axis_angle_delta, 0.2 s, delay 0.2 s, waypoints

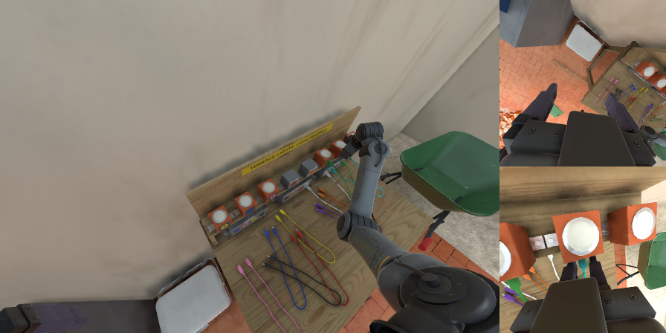R 390 -753 176, 17 -32 -93, -4 -95 32, 26. L 321 210 478, 0 0 -100, 38 -92 0, 94. Base. Camera 221 -44 779, 50 -36 -79, -58 -81 0

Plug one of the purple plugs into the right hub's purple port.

right position: -0.3 0.3 0.6; rotation: 0.45 -0.43 -0.79 0.4
left position: 0.0 0.0 0.0; rotation: -0.04 0.40 -0.92 0.8
base: 0.0 0.0 0.1
